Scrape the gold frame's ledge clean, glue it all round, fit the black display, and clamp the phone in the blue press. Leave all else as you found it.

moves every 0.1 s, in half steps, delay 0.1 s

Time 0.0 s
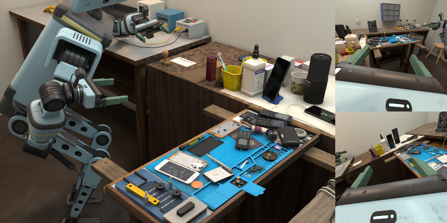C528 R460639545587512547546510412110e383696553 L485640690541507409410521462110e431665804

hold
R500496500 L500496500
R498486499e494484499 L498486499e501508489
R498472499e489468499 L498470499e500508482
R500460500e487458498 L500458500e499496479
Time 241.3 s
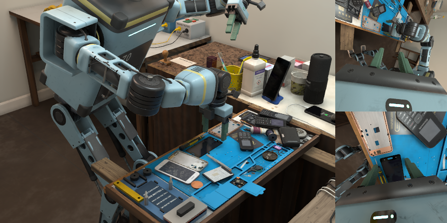C528 R542687553503600503571500429072e484621500 L557615611472569434453430446041e552610714

R504510495500498500500
R505520489
R504524491
R502522496
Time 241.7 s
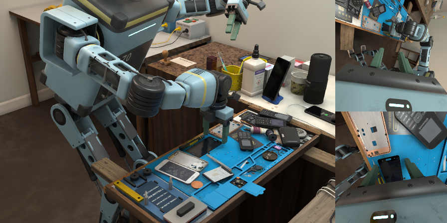C528 R542690552502600503571500430072e484622500 L557615611472569434453430446041e552610714

R500520500
R500520500
R499516502
R500510500
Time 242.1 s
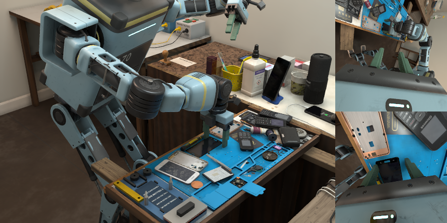C528 R543693551502600503572500430072e484624500 L557615611472569434453430446041e552610714

hold
hold
R499502502
R496498505
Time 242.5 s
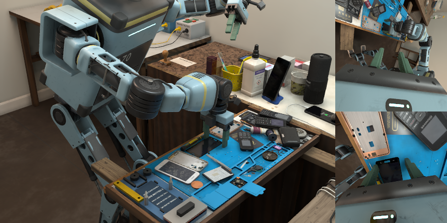C528 R543693551502600503572501430071e484624501 L557615611472569434453430446041e552610714

R493500505
R493506505
hold
hold
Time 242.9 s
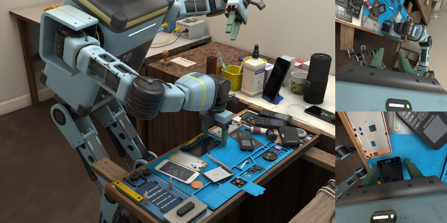C528 R542693552503600503571500430071e484624500 L557615611472569434453430446041e552610714

R496506503500500500497
hold
R496506503500500500497
R499506502500500500497
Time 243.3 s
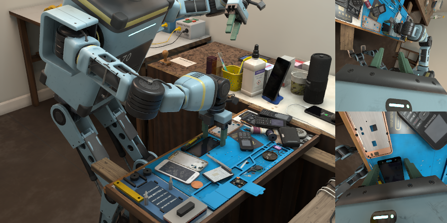C528 R541693553502600503571500430067e484624500 L557615611472569434453430446041e552610714

R500506500
R501506498498500499497
hold
R502506496498500499497
